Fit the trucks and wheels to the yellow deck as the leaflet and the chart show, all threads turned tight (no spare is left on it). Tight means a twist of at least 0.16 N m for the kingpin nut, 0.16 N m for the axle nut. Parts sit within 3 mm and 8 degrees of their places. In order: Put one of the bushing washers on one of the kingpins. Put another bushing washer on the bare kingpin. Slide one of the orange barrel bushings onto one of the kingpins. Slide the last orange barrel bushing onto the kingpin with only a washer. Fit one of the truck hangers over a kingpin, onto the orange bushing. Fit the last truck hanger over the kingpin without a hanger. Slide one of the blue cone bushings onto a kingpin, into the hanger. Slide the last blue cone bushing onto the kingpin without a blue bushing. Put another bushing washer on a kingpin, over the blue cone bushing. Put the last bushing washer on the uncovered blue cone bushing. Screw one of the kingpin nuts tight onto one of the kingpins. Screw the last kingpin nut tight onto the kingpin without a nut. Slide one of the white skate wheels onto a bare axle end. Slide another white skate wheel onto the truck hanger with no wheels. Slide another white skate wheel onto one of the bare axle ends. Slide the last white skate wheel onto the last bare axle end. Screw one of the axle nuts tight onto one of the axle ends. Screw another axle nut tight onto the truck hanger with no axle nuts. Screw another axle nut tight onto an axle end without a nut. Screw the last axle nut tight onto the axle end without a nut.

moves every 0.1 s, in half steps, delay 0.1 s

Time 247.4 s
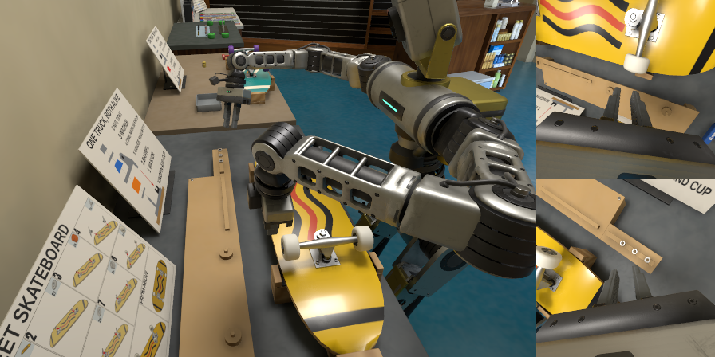C534 R465625515485590458423516562024e541579561 L499611374495595530515530406019e562562318

R494516505467582460500
R494516505466580457500
R494516505465580456500
R494518505464578453500e511496505
R497518505462576449500
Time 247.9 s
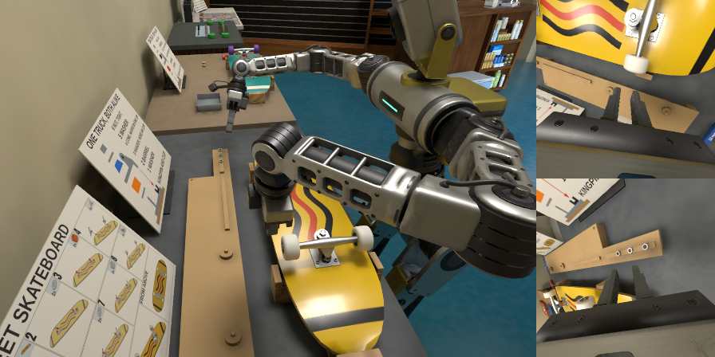C534 R463629516481582446488553584024e544581562 L499611374495595530515530406019e562562318

R494514505460572448500
R494516505462570447500
R494516505461568444500
R497518505461566441500
R494516505459564440500
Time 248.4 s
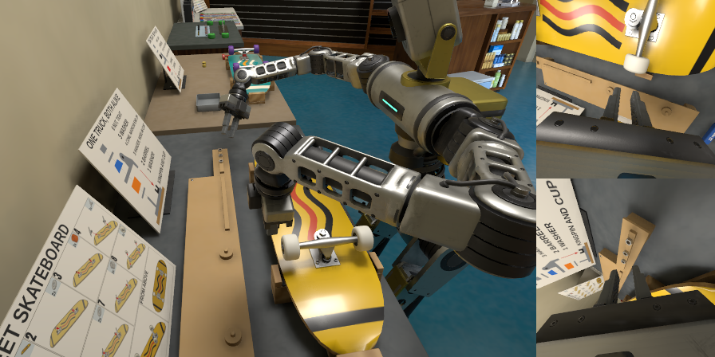C534 R461634518476570432570561537024e545581562 L499611374495595530515530406019e562562318

R494516505458562437500
R493516503461554441500
R496516499465546449500
R495512497474534460500
R495510494482522473500
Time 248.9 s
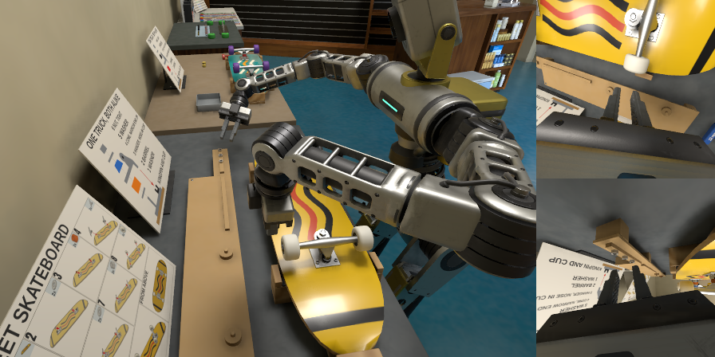C534 R460638519472557423596515476024e544584561 L499611374495595530515530406019e562562318

R496506495490510486500
hold
hold
hold
hold
R502504490500520500500
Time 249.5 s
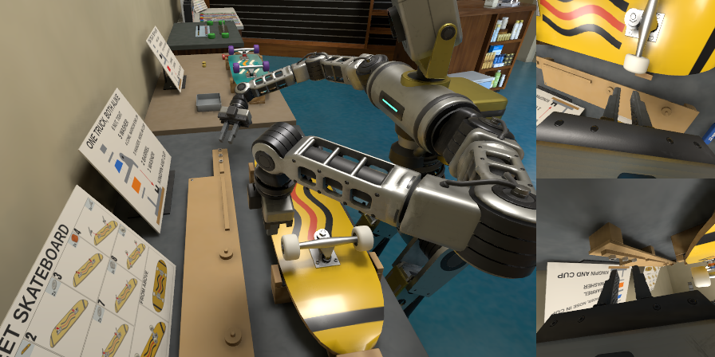C534 R459639518471554421594500466024e543586561 L499611374495595530515530406019e562562318

R504510481501540498500
R504512473501546498500
R497514469500538500500
R487518466499522502500
R478520468
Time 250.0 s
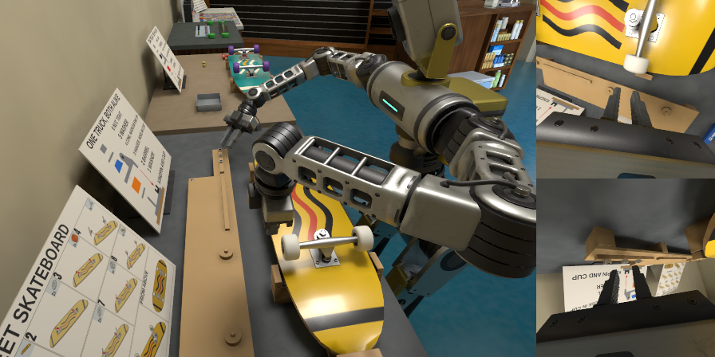C534 R459642513450555433581500441024e551582564 L499611374495595530515530406019e562562318

R478518472500502500500
R482514480
R491506489
hold
R500500500
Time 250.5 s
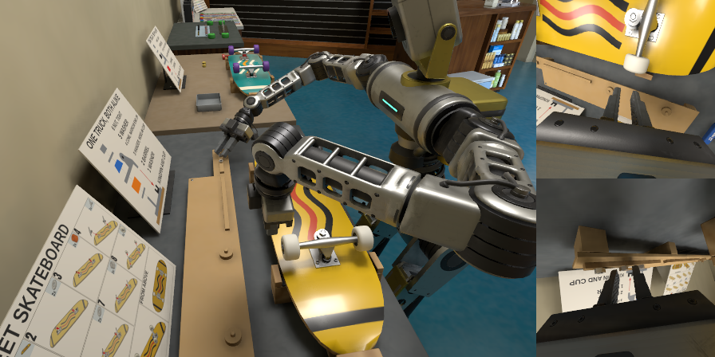C534 R455646507448555435578500438024e546586562 L499611374495595530515530406019e562562318

hold
R500500500500500500476
hold
R500500500
hold
R500498500
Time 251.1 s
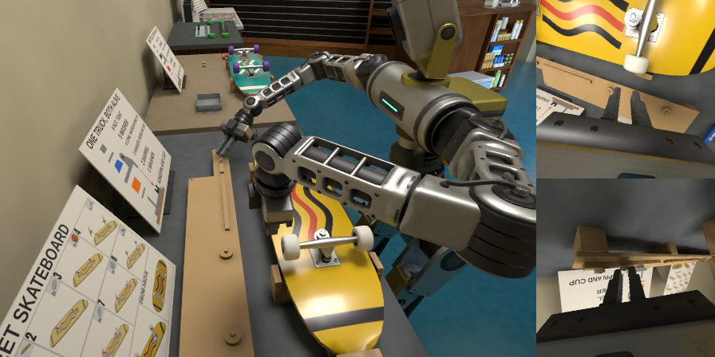C534 R455646506448555435578500438013e546586562 L499611374495595530515530406019e562562318

R500488500
R500478500502498501500
R503472495510486510500
R507472490524472519500e501482503
R512476486537456531500e493484500
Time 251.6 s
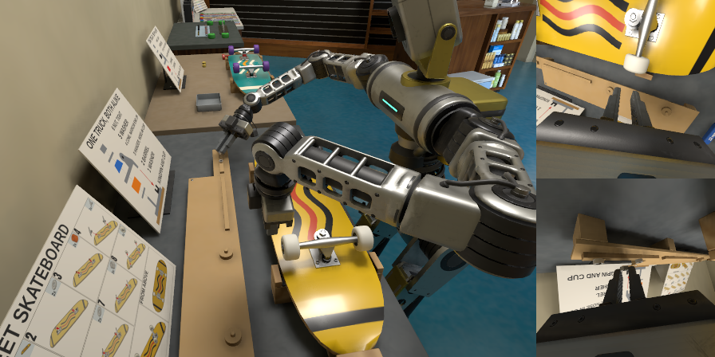C534 R455642506449555434581504441012e547584563 L499611374495595530515530406019e562562318

R514482483544442538500
R515488481548434540500
R516490480546430542500
R516490480544426542500
R516488480541424543500
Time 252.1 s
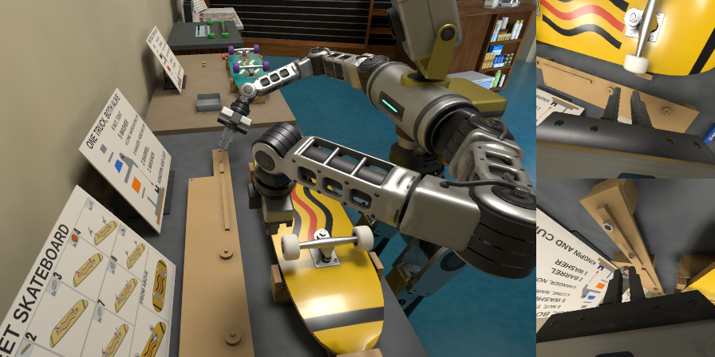C534 R459637502463566435588547498012e544582562 L499611374495595530515530406019e562562318

R515490481536424542500
R516490480532422542500
R517488483529420539500
R517488483526418540500e476498486
R515488481524416539500e474494485
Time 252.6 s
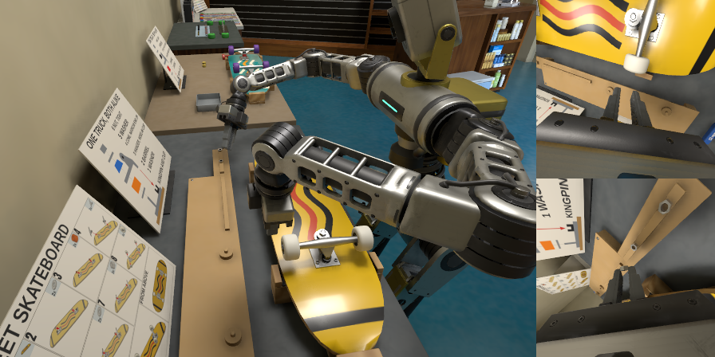C534 R463634497481576438540563566012e539583559 L499611374495595530515530406019e562562318

R516488480520414538500
R516488480517414536500
R517488483512412535500
R517488483509412533500
R517488483504410532500
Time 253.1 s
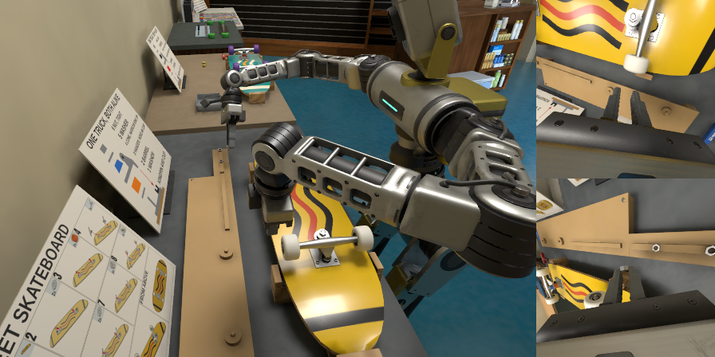C534 R467631492498583444467552579012e532583554 L499611374495595530515530406019e562562318

R517486483501410530500e470494477
R517486483498410530500
R517486483495410528500
R518488481492408526500
R515486481488408524500
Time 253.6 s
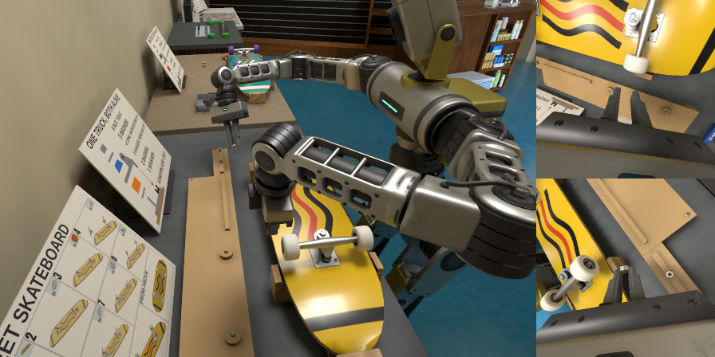C534 R472628487519586453406530516012e524583548 L499611374495595530515530406019e562562318

R515486481485408521500
R517486483479410520500e473498469
R517486483476410517500e476498469
R517486483474410516500e474498467
R516486484472410512500
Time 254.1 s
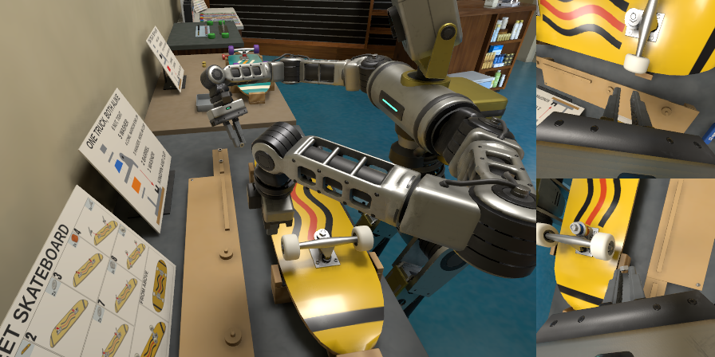C534 R477624482538585464423507436012e517583540 L499611374495595530515530406019e562562318

R516484484469410510500e476496464
R516484484464414509500e479480471
R515492486467422506500e484478474
R511496488471434504500e485494473
R508500488476452503500e491498482
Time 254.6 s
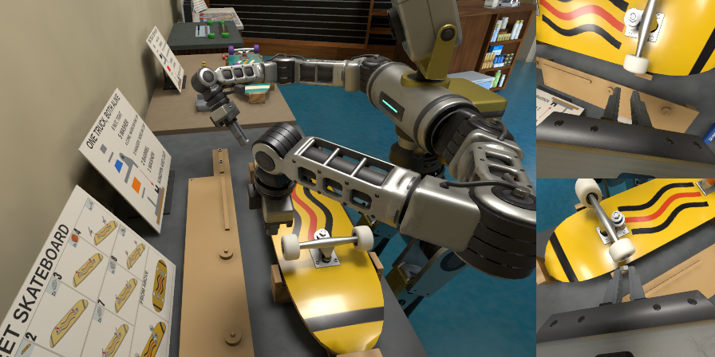C534 R481620478554581477491478403012e511581531 L499611374495595530515530406019e562562318

R506506495484470501500e494504488
R501502498493486500500
R501500498
hold
hold
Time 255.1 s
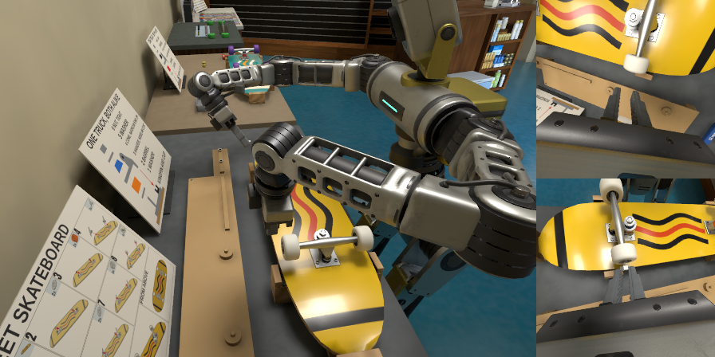C534 R482620477559579481516466407012e509581528 L499611374495595530515530406019e562562318

hold
R503524492
R507544486499498502500
R510548482
R507538486
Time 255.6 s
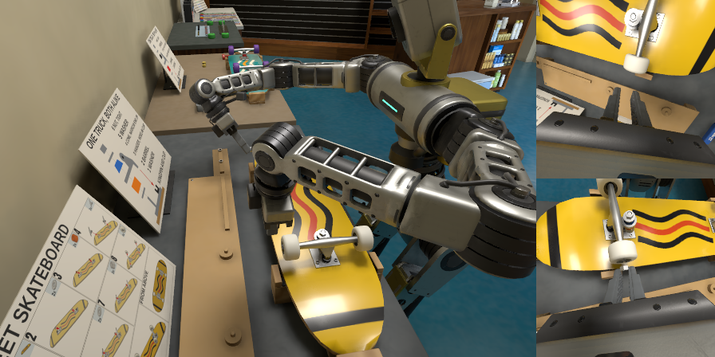C534 R483626475559579481517465408012e509583527 L499611374495595530515530406019e562562318

R510522492
R512508501
R512500504
R513500502
hold
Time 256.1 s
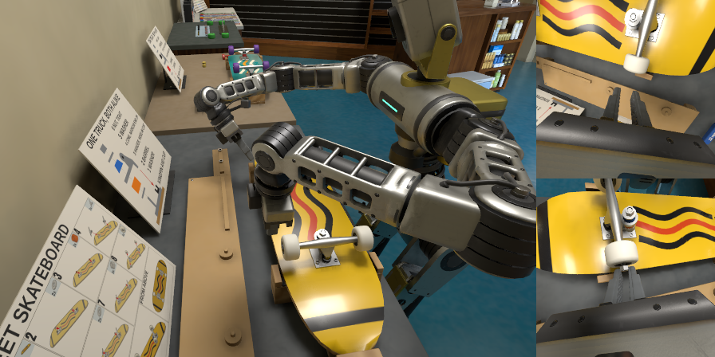C534 R486630474558579481517466408012e510586529 L499611374495595530515530406019e562562318

hold
hold
R503502499518500503500
R503502499535500505500e484478474
R502502501550500508500e476454461
R503502502556502510500e473442452
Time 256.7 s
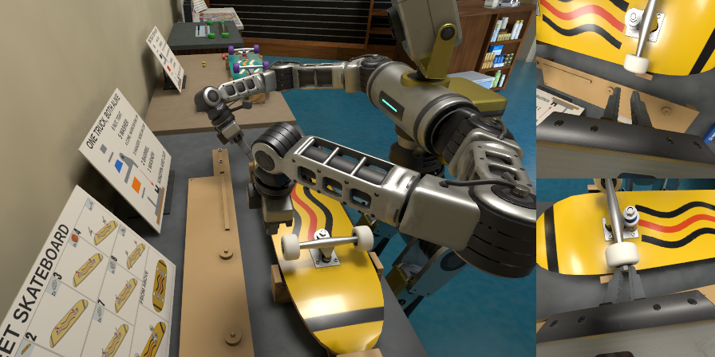C534 R486630474556582491518478404012e509584527 L499611374495595530515530406019e562562318

R503500502559502509500e474442443
R503500502556502510500e478448436 Le500500500
R502500501546500507500e485458441
R502500501533500506500e490472454
R498500499518502503500e496478471
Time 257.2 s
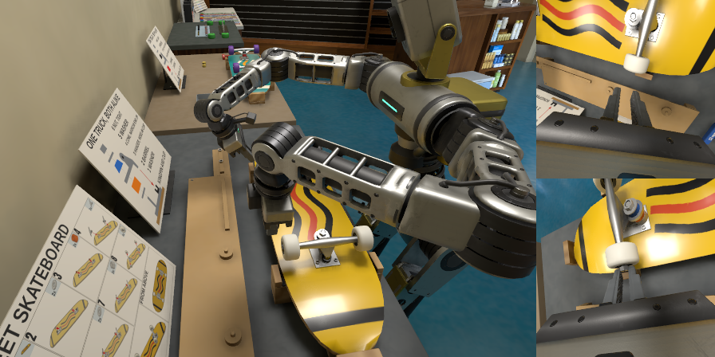C534 R486630475549581532517527405012e503570512 L499611374495595530515530406019e562562318

R494500498
hold
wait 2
R498500499500500500500
hold
hold
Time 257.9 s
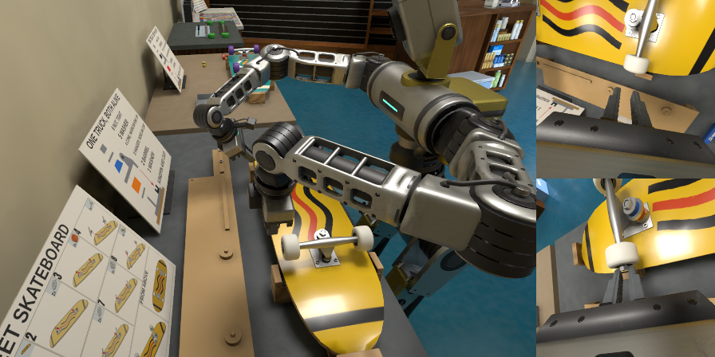C534 R486630475549578538517534408012e503568508 L499611374495595530515530406019e562562318

hold
R500500500
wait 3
R500500500500500500510
R500500500500500500504
R500500500498498503500
R500500500488496514500e506480523
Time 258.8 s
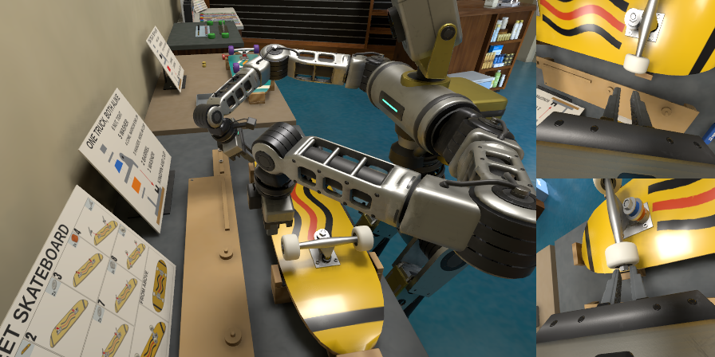C534 R486630475549579538517534408016e503568508 L499611374495595530515530406019e562562318

R500498500477492526500
R500500500465488539500
R500502500456488550500
R499502502451492554500e557490615
R501506503457494548500
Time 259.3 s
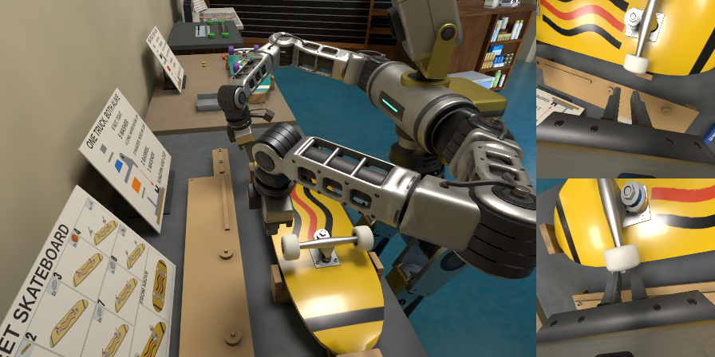C534 R486631475522596520517516403016e509562525 L499611374495595530515530406019e562562318

R503532507476498527500
R502556508492500509500
R503548499
R505514489
R506466487
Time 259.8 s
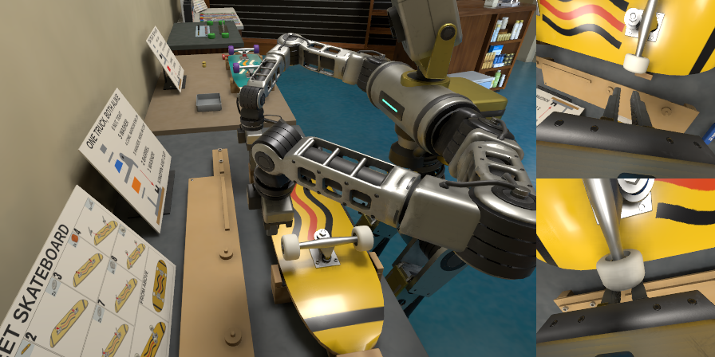C534 R486638475499600499517499402016e516566539 L499611374495595530515530406019e562562318

R506436492
R503446502e508472503
R501484513
R497536515
R499568512
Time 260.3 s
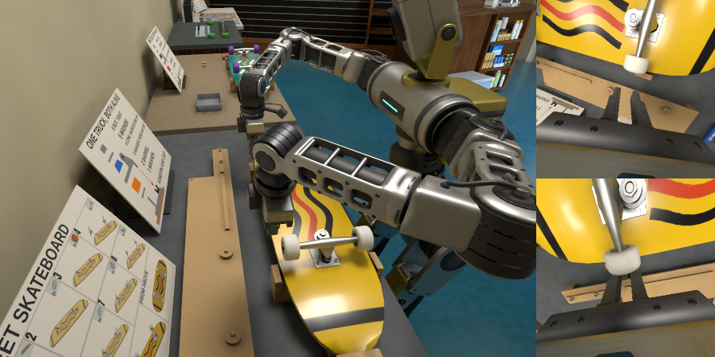C534 R486629474498600499518499402017e517562539 L499611374495595530515530406019e562562318

R503556499
R505520489
R506468487
R504436491
R502446504
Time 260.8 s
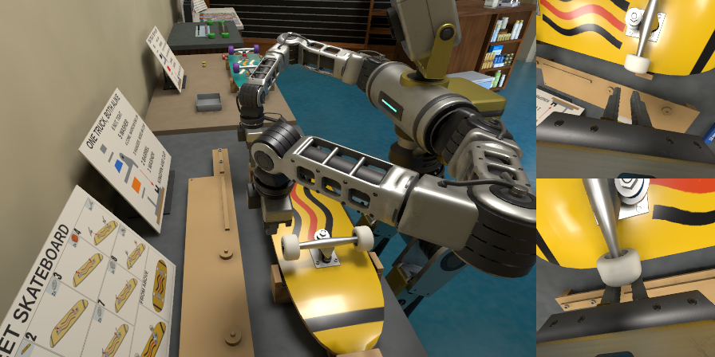C534 R486634474499600500517500401017e516565538 L499611375495595530515530406019e562562318

R500484514
R497538515e501510503
R499568509
R502556501
R505516489
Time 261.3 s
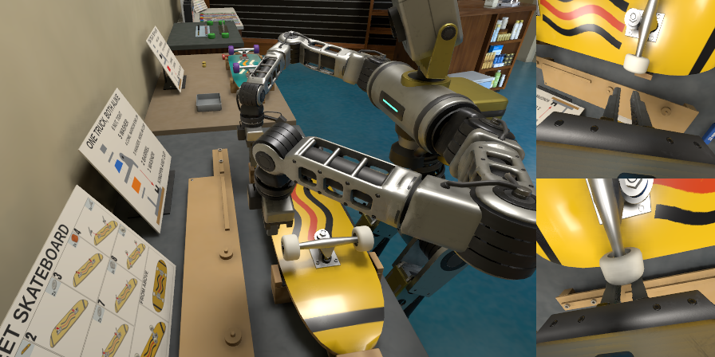C534 R486635475499600499518499402017e517564539 L499611374495595530515530406019e562562318

R505466486
R504436491
R502448504
R500486514
R497536515
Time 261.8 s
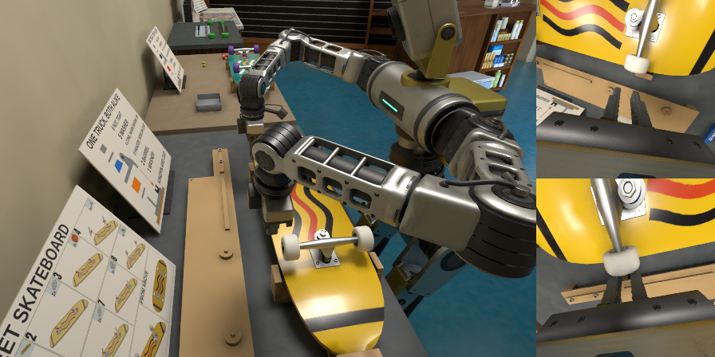C534 R486629474499600499517500402017e517562539 L499611374495595530515530406019e562562318

R498568510e496520499
R502554501
R504516491
R504466488
R504436491
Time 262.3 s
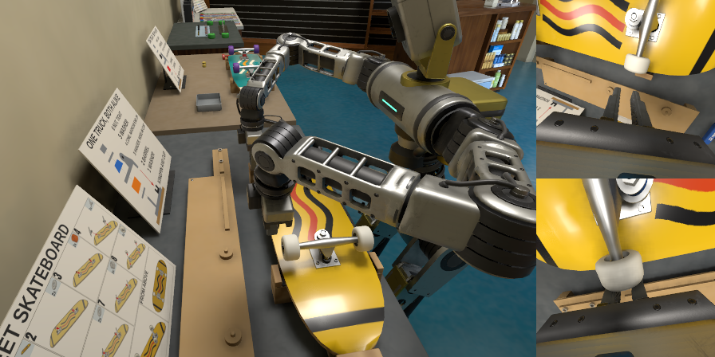C534 R486638474499600500517500401017e516565538 L499611374495595530515530406019e562562318

R501446503
R498486513
R497536515
R498568510
R500556500
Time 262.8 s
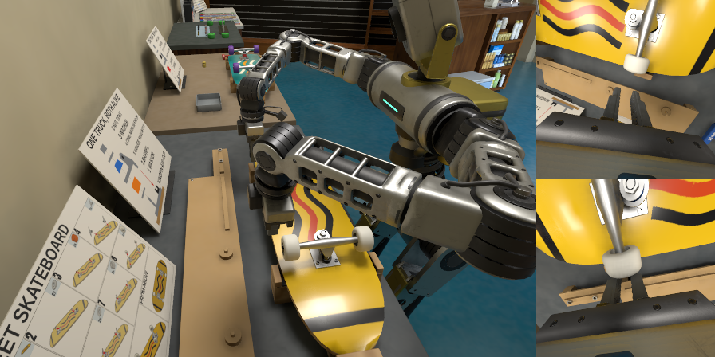C534 R486633475499600499518499402018e517563539 L500611374495595530515530406019e562562318

R502526490
R502506490e492496487
hold
hold
hold
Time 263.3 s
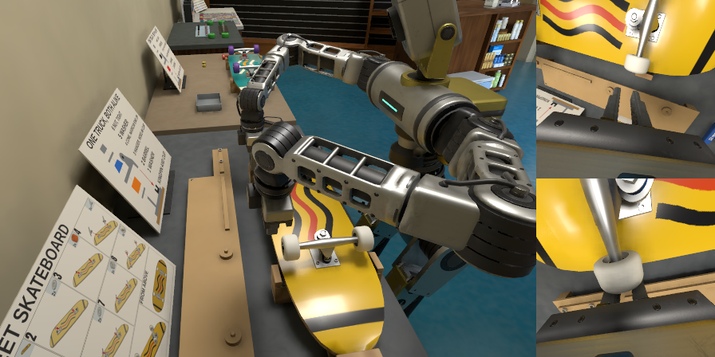C534 R486639474499600500517500401017e515566538 L499611374495595530515530406019e562562318

R503462492
R503430492
R502440501
R499482512
R497532515
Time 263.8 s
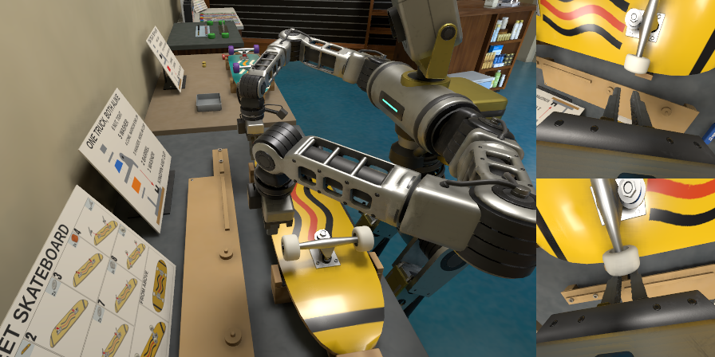C534 R487629474499600500517500402016e517562539 L499611374495595530515530406019e562562318

R496566512e496522499
R502556501
R502520490
R504470488
R502436490
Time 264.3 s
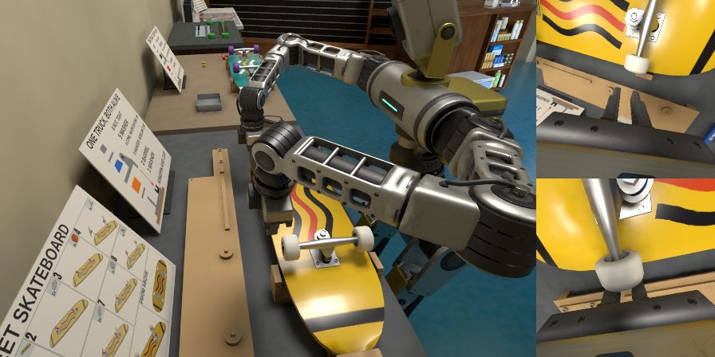C534 R486638474499600500517500401017e515565538 L499611374495595530515530406019e562562318

R502444501
R499480512
R496532517
R498566510e497520501
R500556500
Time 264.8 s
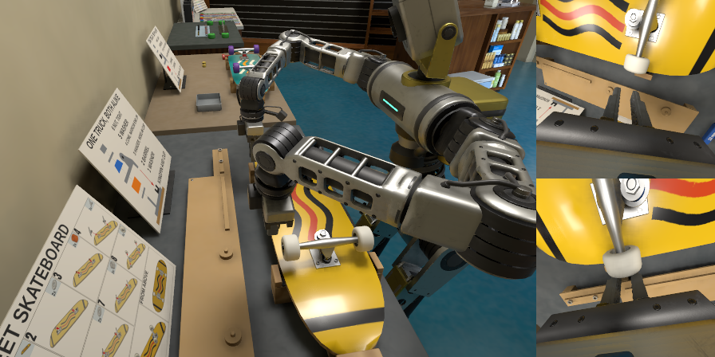C534 R486633475499600499518499402018e517563540 L500611374495595530515530406019e562562318

R502522490
R505470486
R503434492
R502444501
R499480512
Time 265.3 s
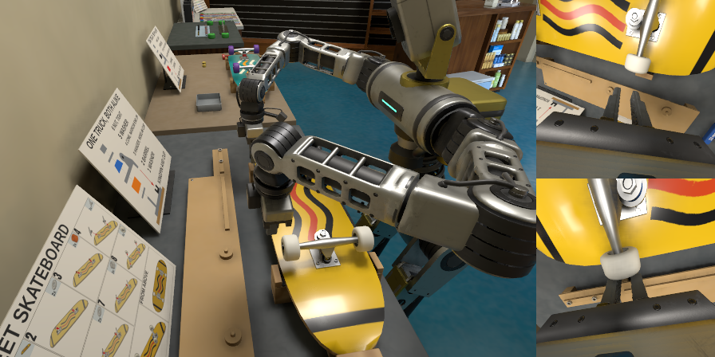C534 R486630474499600500517500401017e516563538 L499611375495595530515530406019e562562318

R496534517
R498566510
R499556502
R504524491
R504480488e495482489
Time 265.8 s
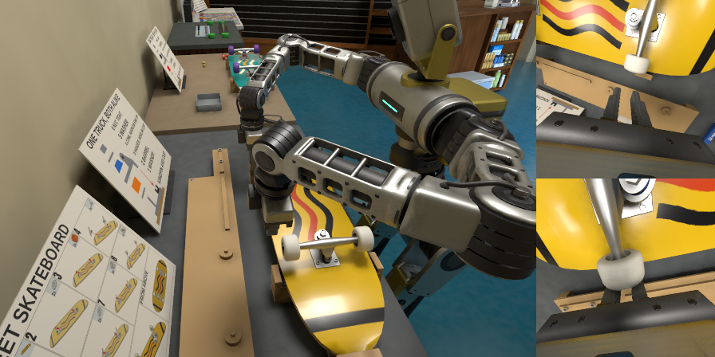C534 R486638474500600500517500402016e516566539 L499611374495595530515530406019e562562318

R502454490496498499500
R502458494467498494500
R503476499436500487500
R506488499414500484500
R504494498411500485500
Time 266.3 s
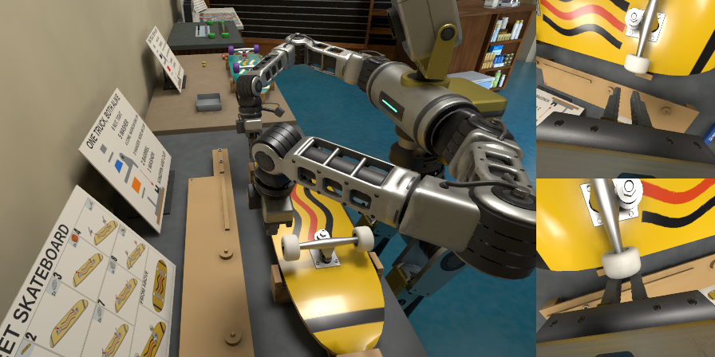C534 R486631473505595470517469406017e522567546 L499611374495595530515530406019e562562318

R503496499444500490500
R502500501478500497500
hold
R502502501
R502502501500500500484
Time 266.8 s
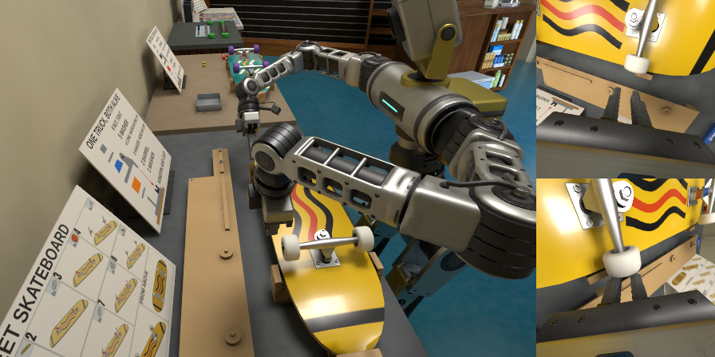C534 R487631473510579439514438423017e533575555 L499611374495595530515530406019e562562318

hold
hold
hold
R502502501503500499500
hold
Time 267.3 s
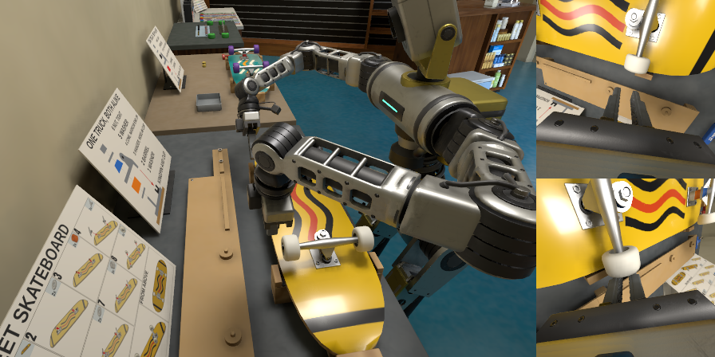C534 R487630473510578439514438423012e533575556 L499611374495595530515530406019e562562318

hold
R502506504531498504500e479476485 Le500498500
R501506506559498509500
R503506507571500513500
R502506508567502512500
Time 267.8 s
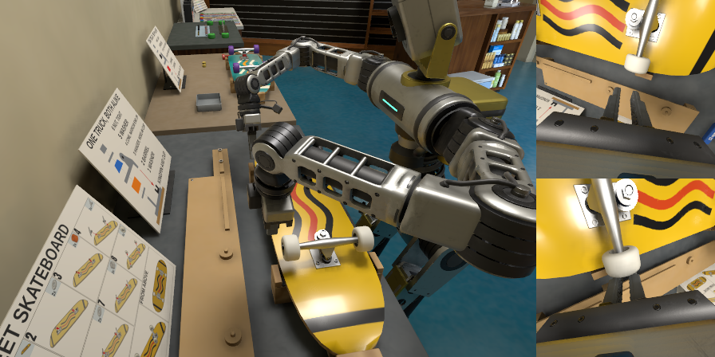C534 R487631473508590456517456412013e528571552 L499611374495595530515530406019e562562318

R501504506545502509500
R502504504519500504500
hold
hold
R500500500500500500500
hold
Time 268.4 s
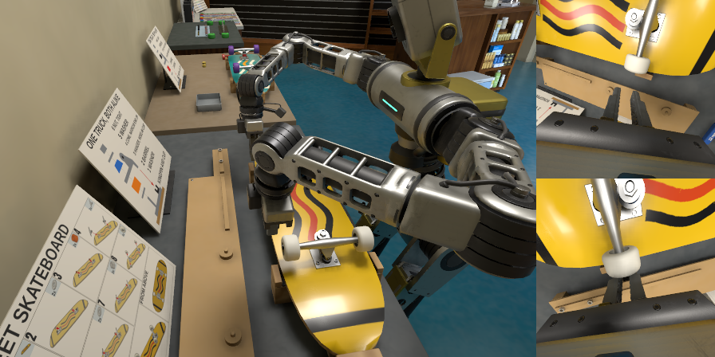C534 R486631474501599486518486403014e520566544 L499611374495595530515530406019e562562318

hold
hold
R500500500500500500511
hold
hold
hold
